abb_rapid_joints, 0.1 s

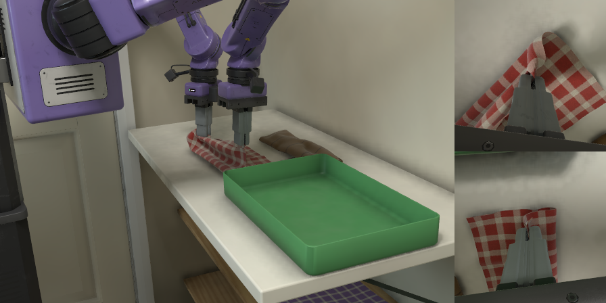R joints 113 33 53 118 -58 -72 4, 396 -103 82, -7 1 -100, -100 0 7, 2. L joints 134 -3 27 114 -23 -36 0, 394 83 58, -7 1 -100, 86 50 -6, 3. Torso joints 752. Base. Camera -156 -1108 426, 43 85 -31, 88 -47 -5
T_ROB_R: MoveAbsJ [112.8,33.2,53.4,117.7,-58.4,-71.9,4.2], vmax, fine, tool0;
T_ROB_R: g_MoveTo 2.0;
T_ROB_L: MoveAbsJ [134.5,-2.6,26.8,114.4,-23.3,-35.7,0.2], vmax, fine, tool0;
T_ROB_L: g_MoveTo 2.6;
Set_torso [751.7];
Set_base [0.0,0.0,0.0];

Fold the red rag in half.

T_ROB_R: MoveAbsJ [110.6,32.2,54.1,113.7,-56.8,-72.7,-0.4], vmax, fine, tool0;
T_ROB_R: g_MoveTo 0.0;
T_ROB_L: MoveAbsJ [133.3,-3.2,26.0,111.6,-20.6,-37.3,2.7], vmax, fine, tool0;
T_ROB_L: g_MoveTo 0.5;
Set_base [0.1,0.0,0.0];
